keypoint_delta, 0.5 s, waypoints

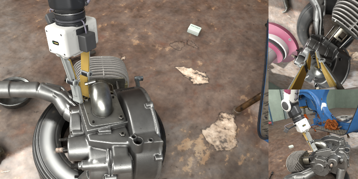R -70 551 401, 12 93 -34, 59 20 78, 18. Camera 871, 8 79 60, 99 -10 0

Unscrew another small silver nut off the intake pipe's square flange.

R491495479542507530489505523
